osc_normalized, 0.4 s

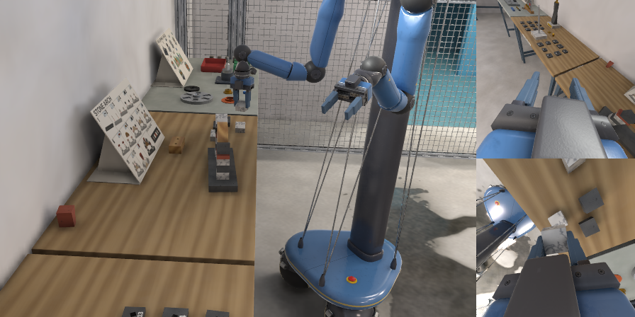R 394 -371 129, -1 4 -100, 62 -78 -4, 43. L 511 391 367, 86 35 -37, 38 -93 0, 62. Base. Camera 1339 1346 796, -43 -79 -43, -88 46 3

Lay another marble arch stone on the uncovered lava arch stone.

[0.312, 0.417, 0.277, 0.089, -0.093, -0.711, 0.25, 0.000, 0.000, 0.000, 0.000, 0.000, 0.000, -0.33, 0.000, 0.000, 0.000]
